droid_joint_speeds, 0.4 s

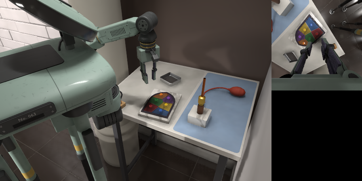R joints -82 111 44 126 43 109 42, 474 40 202, 1 0 -100, -97 23 0, 29. Torso joints 594. Base. Camera 11 -615 698, 42 70 -58, 83 -55 -7

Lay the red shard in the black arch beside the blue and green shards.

[0.16, 0.09, -0.58, 0.01, -0.01, 0.12, -0.38, 0.34, -0.001, 0.000, 0.000, 0.000]
